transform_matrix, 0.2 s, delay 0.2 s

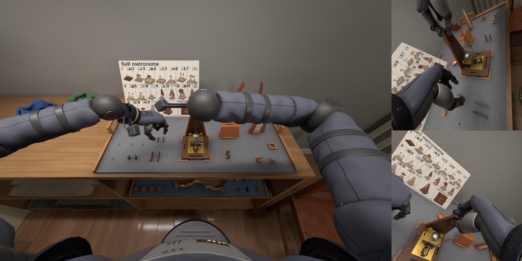R 512 2 1046, 24 2 -97, 97 -1 24, 0, tips 15 41 124, 24 54 125, 5 55 124, -10 43 56, -22 41 51. L 472 152 967, 0 0 -100, -65 76 0, 22, tips 15 -21 125, 15 -73 126, 6 -44 74, -10 -40 66, -22 -39 60. Base. Head 0 50. Camera 127 0 1407, 64 0 -77, 0 -100 0
right matrix: 0.002 0.971 0.238 0.512 1.000 -0.007 0.018 0.002 0.019 0.238 -0.971 1.046; gripper: 0.000; thumb: 0.015 0.041 0.124; index: 0.024 0.054 0.125; middle: 0.005 0.055 0.124; ring: -0.010 0.043 0.056; little: -0.022 0.041 0.051
left matrix: -0.760 -0.650 -0.005 0.472 -0.650 0.760 -0.002 0.152 0.005 0.001 -1.000 0.967; gripper: 0.022; thumb: 0.015 -0.021 0.125; index: 0.015 -0.073 0.126; middle: 0.006 -0.044 0.074; ring: -0.010 -0.040 0.066; little: -0.022 -0.039 0.060
base: 0.000 0.000 0.000
head: 0.002 0.873

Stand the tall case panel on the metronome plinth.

right matrix: 0.002 0.970 0.244 0.511 1.000 -0.007 0.018 0.002 0.019 0.244 -0.970 1.036; thumb: 0.021 0.082 0.098; index: 0.018 0.030 0.112; middle: 0.005 0.036 0.113; little: -0.021 0.041 0.051
left matrix: -0.760 -0.650 -0.005 0.472 -0.650 0.760 -0.002 0.151 0.005 0.001 -1.000 0.967; thumb: 0.015 -0.022 0.125; index: 0.015 -0.072 0.126; ring: -0.010 -0.041 0.065; little: -0.021 -0.039 0.060
head: 0.004 0.872
